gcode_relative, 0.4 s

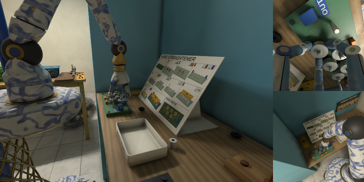R 416 32 43, 3 4 -100, -51 86 2, 37, tips 0 -24 146, 24 13 146, -24 15 146. Base. Camera 285 -586 280, 31 90 -29, 95 -32 1

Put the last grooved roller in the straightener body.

G91 G1 X-0.1 Y-0.2 Z-0.3 A0.0 B0.0 C0.0 S44.8
M100 (thumb) 0.0 -5.4 0.2
M100 (index) 3.8 2.8 0.4
M100 (middle) -1.0 -0.4 0.1
